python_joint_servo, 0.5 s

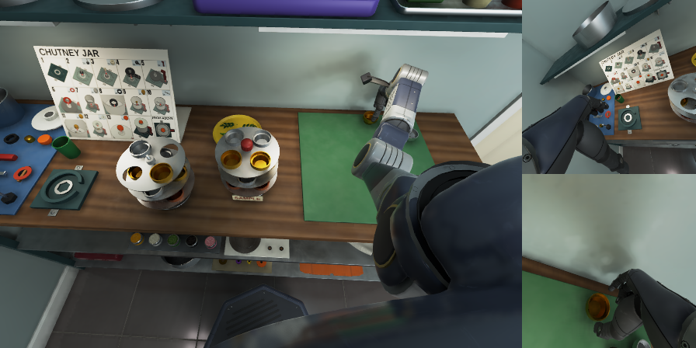R joints 43 57 13 33 -6 -54 -8, 547 -669 62, 0 0 -100, 73 -68 0, 43, tips 15 7 124, 15 86 125, 6 43 74, -10 40 66, -21 39 60. L joints 69 88 -48 95 76 -97 19, 485 366 394, 0 0 -100, -100 0 0, 96, tips 15 12 123, 21 -106 124, 4 -106 125, -13 -107 122, -28 -104 102. Torso joints 648. Base. Head -22 57. Camera 98 -27 656, 50 -21 -84, -38 -92 0
right.servo_j([0.746, 1.003, 0.228, 0.583, -0.102, -0.936, -0.148])
right.gripper.move(0.043)
right.move_thumb(0.015, 0.007, 0.124)
right.move_index(0.015, 0.086, 0.125)
right.move_middle(0.006, 0.043, 0.074)
right.move_ring(-0.010, 0.040, 0.066)
right.move_little(-0.021, 0.039, 0.060)
left.servo_j([1.201, 1.527, -0.840, 1.650, 1.324, -1.699, 0.325])
left.gripper.move(0.096)
left.move_thumb(0.015, 0.012, 0.123)
left.move_index(0.021, -0.106, 0.124)
left.move_middle(0.004, -0.106, 0.125)
left.move_ring(-0.013, -0.107, 0.122)
left.move_little(-0.028, -0.104, 0.102)
torso.move(0.648)
base.move(0.000, 0.000, 0.000)
head.move(-0.392, 0.996)

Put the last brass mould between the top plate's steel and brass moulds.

right.servo_j([0.743, 0.997, 0.228, 0.567, -0.103, -0.914, -0.143])
right.move_little(-0.022, 0.039, 0.059)
